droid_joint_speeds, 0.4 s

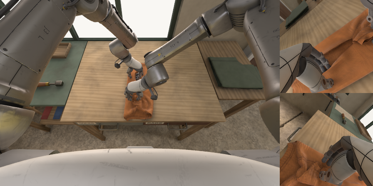R joints 94 31 -118 104 -124 10 -142, 449 32 841, 0 0 -100, 15 99 0, 23, tips 15 31 134, 25 70 136, 6 70 135, -12 70 131. L joints 105 13 -145 73 -156 -27 -100, 618 40 822, 0 18 -98, 1 98 18, 24, tips 15 -30 134, 25 -71 135, 6 -71 136, -12 -71 131. Torso joints 763. Base. Head 0 59. Camera 125 0 1445, 51 0 -86, 0 -100 0

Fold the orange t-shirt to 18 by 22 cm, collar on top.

[0.05, 0.14, 0.09, 0.19, -0.01, 0.14, 0.02, 0.79, 0.000, 0.000, 0.000, 0.000, 0.000, 0.000, 0.000, 0.000, 0.000, 0.000, 0.000, 0.000, 0.00, 0.00, 0.00, 0.00, 0.00, 0.00, 0.00, 0.76, 0.000, 0.000, 0.000, 0.000, 0.000, 0.000, 0.000, 0.000, 0.000, 0.000, 0.000, 0.000, 0.000, 0.000, 0.000, 0.000, 0.00, 0.00]
